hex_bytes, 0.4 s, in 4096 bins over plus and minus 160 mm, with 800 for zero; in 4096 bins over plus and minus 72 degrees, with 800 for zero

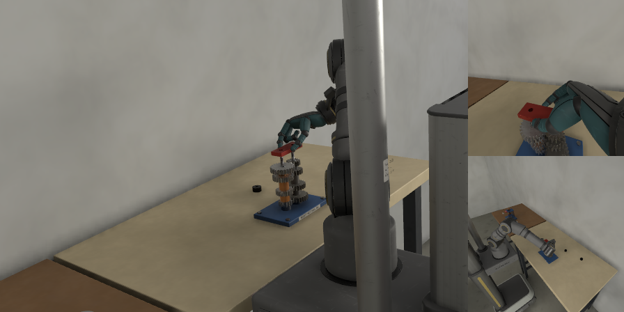R 81 455 1432, -52 63 -58, -75 -1 66, 16, tips 13 19 104, 12 57 105, 5 38 53. Base. Camera 624, -3 31 95, 99 11 0

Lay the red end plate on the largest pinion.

79F8008658037FD7EBFCA800800800800800800800800800800800800
